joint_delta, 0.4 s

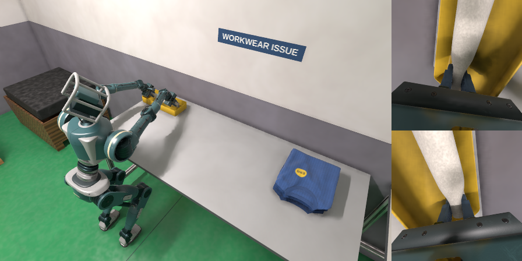R joints 91 -12 -115 13 94 -53 -55, 759 -56 854, 61 -5 -79, 79 -5 61, 21. L joints 97 15 -114 42 92 -45 -60, 763 185 859, 63 -3 -78, -78 4 -63, 18. Torso joints 258. Base. Camera -478 -1037 1923, 64 40 -66, 53 -84 0

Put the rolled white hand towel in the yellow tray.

R497496524486518450470497 L499506509510518456486501 B500500500
